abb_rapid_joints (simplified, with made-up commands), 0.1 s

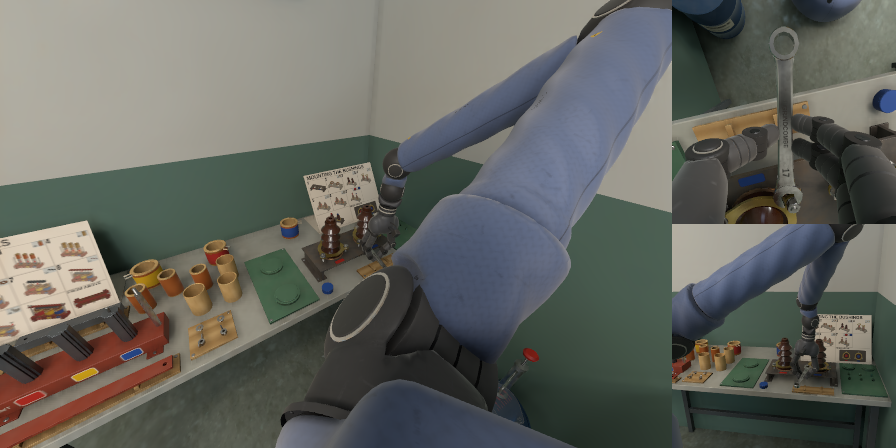R joints 39 135 -76 126 -44 17 52, 193 -763 89, 9 8 -99, 77 63 12, 11, tips 0 -16 176, 15 16 177, -15 19 177. Torso joints 614. Base. Head -68 32. Camera 83 -91 643, 32 -78 -53, -93 -38 0
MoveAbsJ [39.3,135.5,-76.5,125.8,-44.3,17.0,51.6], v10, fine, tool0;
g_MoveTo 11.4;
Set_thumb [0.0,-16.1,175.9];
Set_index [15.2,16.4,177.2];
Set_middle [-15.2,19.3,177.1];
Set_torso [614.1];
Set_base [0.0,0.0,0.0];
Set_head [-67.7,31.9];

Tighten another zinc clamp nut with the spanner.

MoveAbsJ [36.8,135.9,-77.5,122.7,-43.4,19.9,34.6], v300, fine, tool0;
g_MoveTo 0.0;
Set_thumb [0.0,10.7,161.9];
Set_index [15.2,-4.4,168.0];
Set_middle [-15.2,0.5,169.3];
Set_head [-67.6,31.9];
